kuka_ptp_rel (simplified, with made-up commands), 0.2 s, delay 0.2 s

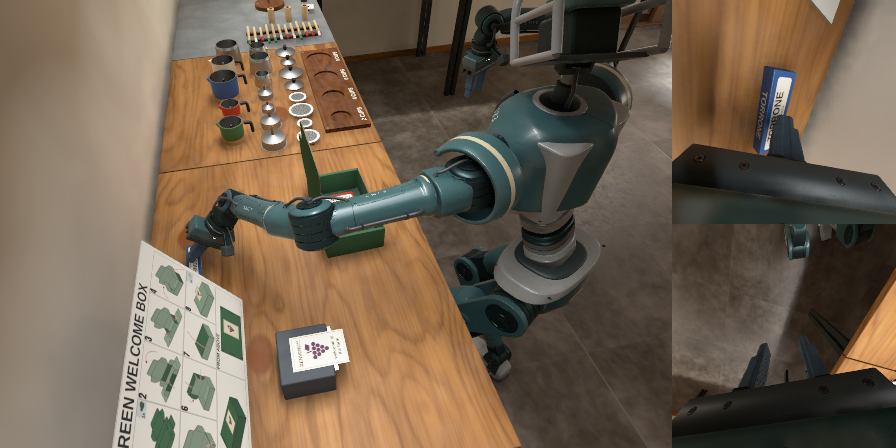R joints 115 61 -103 119 -75 92 -125, 384 -250 987, 0 -1 -100, -4 100 -1, 40. L joints 83 69 -109 66 50 -53 -3, 508 678 815, 29 62 -73, 31 67 68, 0. Torso joints 337. Base. Camera -291 824 1685, 54 -42 -73, -64 -77 -2

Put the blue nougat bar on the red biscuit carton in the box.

L: PTP_REL {A1 0.44, A2 1.65, A3 0.73, A4 4.80, A5 0.88, A6 -2.90, A7 0.67}
L: GRIP(0.2)
